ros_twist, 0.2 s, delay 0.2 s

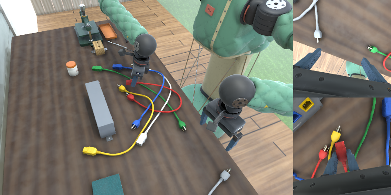R 703 70 53, 21 -16 -97, -58 -81 1, 25. L 634 502 121, 0 0 -100, 0 -100 0, 110. Camera 1037 682 712, -37 -56 -74, -84 54 1

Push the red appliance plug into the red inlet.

right_twist: {linear: {x: 0.128, y: 0.092, z: 0.010}, angular: {x: 0.01, y: 0.01, z: 0.65}}
right_gripper: {position: 0.014}
left_twist: {linear: {x: -0.001, y: 0.001, z: 0.000}, angular: {x: 0.00, y: 0.00, z: 0.00}}
left_gripper: {position: 0.110}
